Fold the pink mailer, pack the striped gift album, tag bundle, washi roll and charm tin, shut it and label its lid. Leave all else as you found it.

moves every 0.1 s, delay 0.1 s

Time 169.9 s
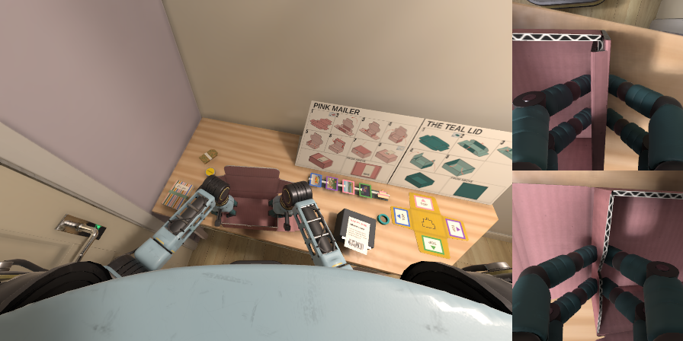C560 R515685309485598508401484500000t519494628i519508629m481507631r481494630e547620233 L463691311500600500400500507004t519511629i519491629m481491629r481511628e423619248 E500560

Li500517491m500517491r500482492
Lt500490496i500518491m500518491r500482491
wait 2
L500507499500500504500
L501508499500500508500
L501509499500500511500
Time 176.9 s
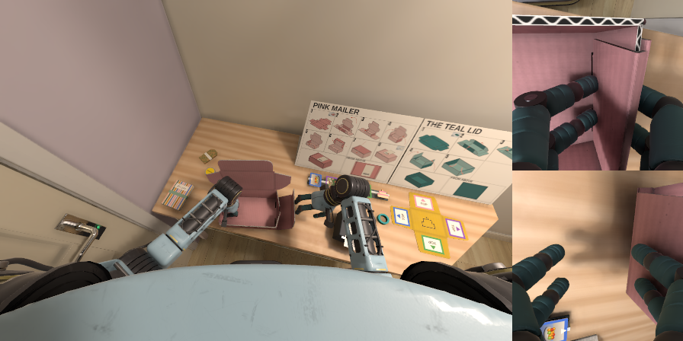C560 R540673308467594503406466508060t519463631i519539631m481544630r481462631e557620230 L463691312482598501402482507004t519514629i519494626m481494627r481514629e428619252 E500560

R462489501499500494500m500501500
R463492501499500493500
R463496501499500492500m500503500e481500506
R463501501499500490500m500500501
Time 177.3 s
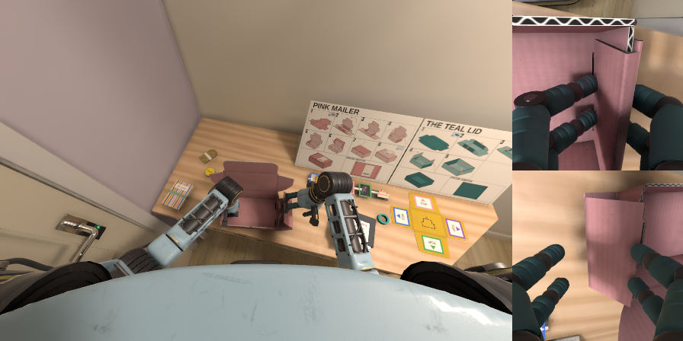C560 R529669308472596502404472508059t519463631i519537631m481539631r481462631e552620231 L463691311482598501402482507004t519513629i519494627m481494627r481513629e428619252 E500560

R463506501499500488500m500498500
R466510501499500486500
R470513500499500486500m500498500
R479511500499500490500
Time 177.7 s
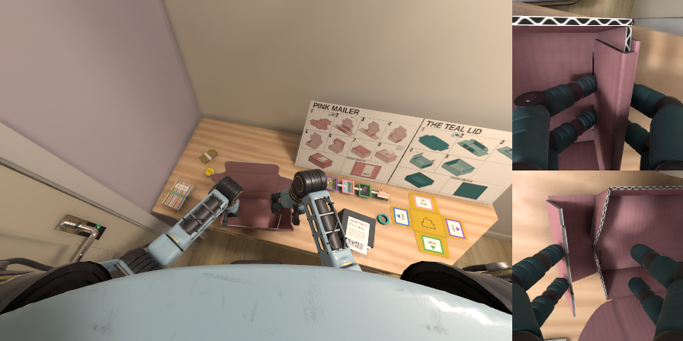C560 R518670308484599501402484508059t519462631i519538631m481539631r481462631e546620234 L463691311482598501402482507004t519513629i519494627m481494627r481513628e428619252 E500560

R488507500500500494500
hold
Rr500500499
Rt499500500
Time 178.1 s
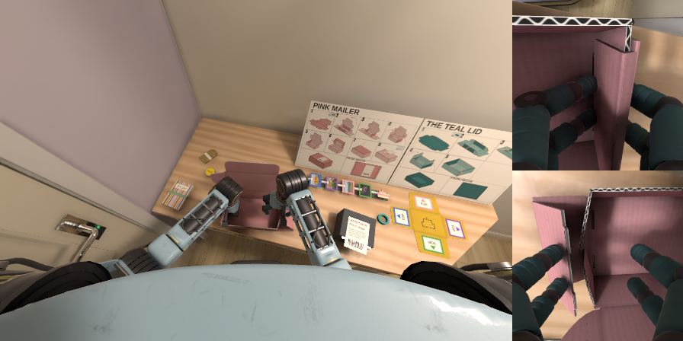C560 R513673308493600501401493508059t519462631i519538631m481538631r481462631e544620236 L463691311482598501402482507004t519513629i519494627m481493627r481513628e428619251 E500560

Rr500501499
R500500500499500502500t500493500i500506500m500506500r500495500
R506496499500500508500t500481500i500516500m500516500r500485500
R512493498501500515500t501479499r500484500
R520496497502500522500r500486500
